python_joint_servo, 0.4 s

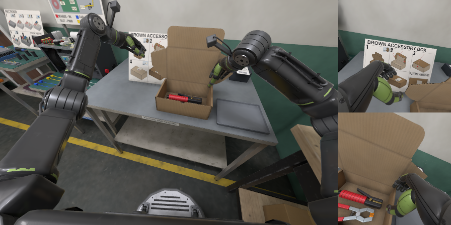R joints 85 42 -63 105 54 -89 78, 567 -166 167, 17 24 -96, 94 -33 8, 51, tips 15 14 124, 21 80 126, 4 80 126, -13 81 122, -27 82 109. L joints 81 21 -30 50 63 -72 36, 717 168 227, 10 -70 -71, -99 -14 0, 51, tips 15 -14 124, 21 -80 125, 4 -80 125, -12 -80 122, -27 -83 109. Torso joints 279. Base. Camera 103 4 446, 67 3 -74, 5 -100 0
right.servo_j([1.484, 0.742, -1.104, 1.833, 0.942, -1.559, 1.366])
right.gripper.move(0.051)
right.move_thumb(0.015, 0.014, 0.124)
right.move_index(0.021, 0.080, 0.126)
right.move_middle(0.004, 0.080, 0.126)
right.move_ring(-0.013, 0.081, 0.122)
right.move_little(-0.027, 0.082, 0.109)
left.servo_j([1.420, 0.374, -0.523, 0.881, 1.099, -1.259, 0.625])
left.gripper.move(0.051)
left.move_thumb(0.015, -0.014, 0.124)
left.move_index(0.021, -0.080, 0.125)
left.move_middle(0.004, -0.080, 0.125)
left.move_ring(-0.012, -0.080, 0.122)
left.move_little(-0.027, -0.083, 0.109)
torso.move(0.279)
base.move(0.000, 0.000, 0.000)

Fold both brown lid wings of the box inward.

right.servo_j([1.411, 1.056, -0.960, 1.911, 1.123, -1.383, 1.364])
right.move_index(0.021, 0.079, 0.126)
left.servo_j([1.422, 0.366, -0.527, 0.889, 1.092, -1.260, 0.641])
left.move_index(0.021, -0.079, 0.125)
left.move_middle(0.004, -0.079, 0.125)
torso.move(0.275)
